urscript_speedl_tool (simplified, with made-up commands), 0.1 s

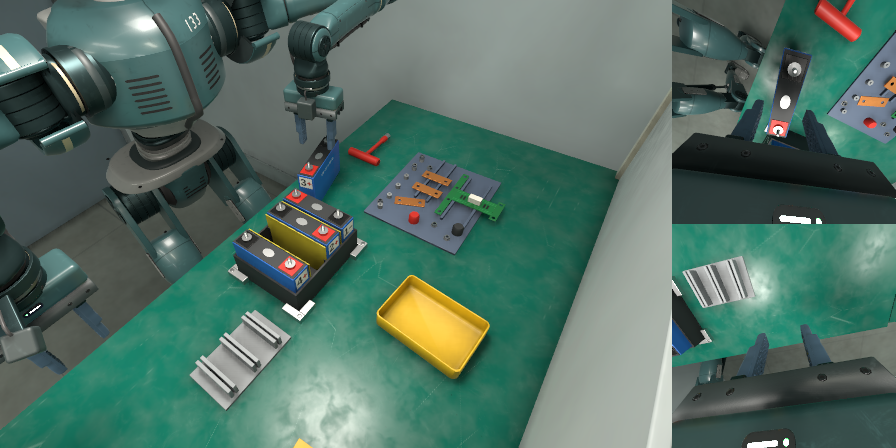R -335 434 210, 0 100 0, -59 0 -81, 46. L -61 489 701, -1 100 0, 93 1 -37, 56. Base. Camera 1425, -3 73 68, 100 4 0

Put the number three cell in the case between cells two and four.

right: speedl(in_tool([0.000, 0.000, 0.000, 0.00, 0.00, 0.00]), a=5)
right: rq_move(149)
left: speedl(in_tool([-0.004, 0.002, 0.055, 0.00, 0.00, 0.00]), a=5)
left: rq_move(126)
set_base([0.000, 0.000, 0.00])
